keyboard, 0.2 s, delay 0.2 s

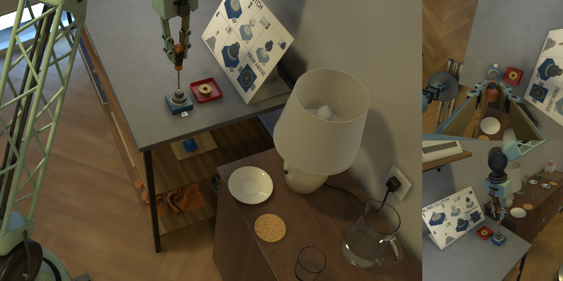R -70 1016 1175, 3 100 -6, 84 1 55, 32. Camera 1266, 3 78 62, 100 -4 0

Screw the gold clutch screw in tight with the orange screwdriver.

> d1 e19 x32
